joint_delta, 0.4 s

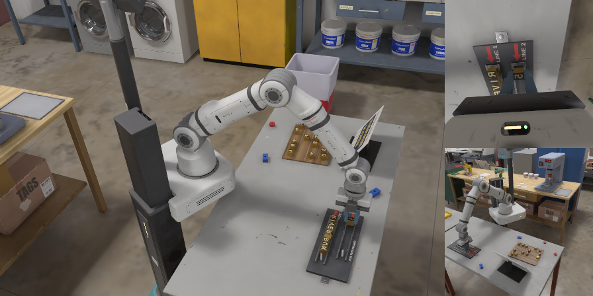R joints 61 49 92 0 39 91, 346 -514 50, 0 0 -100, 48 -88 0, 21. Torso joints 598. Base. Camera -589 -1168 1244, 44 66 -61, 79 -60 -9

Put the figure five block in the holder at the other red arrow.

R498514498500488502490 B500500500
